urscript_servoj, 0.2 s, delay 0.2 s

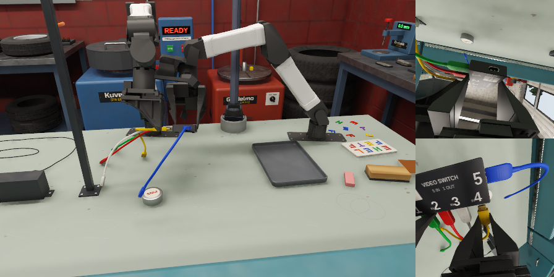R joints 15 -12 109 58 97 99, 370 -191 172, 44 -1 -90, 90 9 44, 19. L joints 79 39 62 65 154 76, 280 -136 136, 90 7 -43, -8 100 -1, 60. Camera 1056 -8 493, -89 -8 -46, -8 100 -1
servoj([0.2704, -0.2063, 1.8949, 1.0165, 1.6944, 1.7281]) # right
rq_move(190) # right
servoj([1.3809, 0.6778, 1.0904, 1.1431, 2.6839, 1.3304]) # left
rq_move(53) # left

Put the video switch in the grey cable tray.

servoj([0.2913, -0.2063, 1.8991, 1.0126, 1.6974, 1.7423]) # right
rq_move(225) # right
rq_move(87) # left
